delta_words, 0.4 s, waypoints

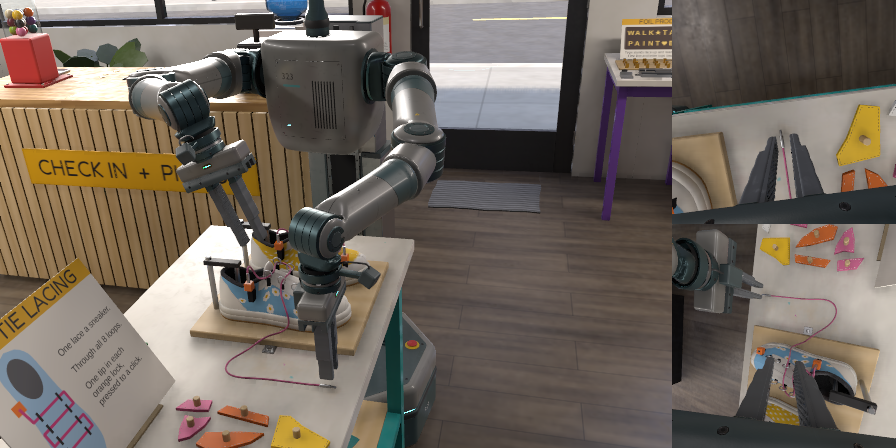R -185 524 1054, 35 93 -9, -90 36 25, 28. L -54 704 895, 0 100 1, -25 1 -97, 18. Base. Camera 1574, -3 43 90, 100 6 0

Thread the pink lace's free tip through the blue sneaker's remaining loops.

R right 0 L right 1 down 37 away 4 cw 2 B500500500
